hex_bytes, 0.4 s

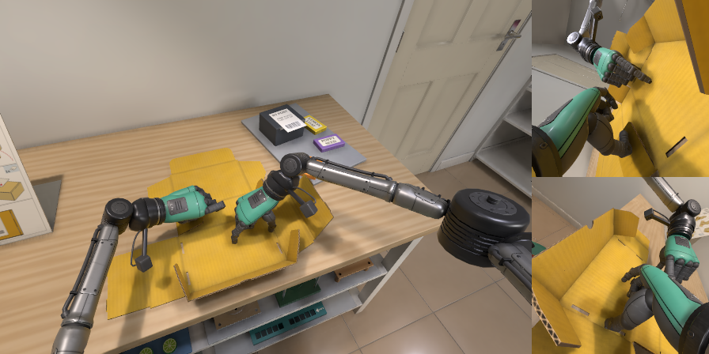R -12 599 378, 1 100 0, -93 1 -37, 55, tips 15 0 124, 15 96 125, 7 44 74, -9 40 66, -21 39 59. L -131 580 427, 25 81 53, -91 38 -16, 29, tips 16 -16 107, 16 -78 107, 6 -44 75, -10 -40 66, -22 -39 59. Base. Camera 614, 2 72 70, 100 -3 0

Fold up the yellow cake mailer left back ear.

8008008008008008009F880681F7FD80C7BD7FF800800800800800800800800800801802806800800800B12800800800800800800800800800800800800800800800800800800
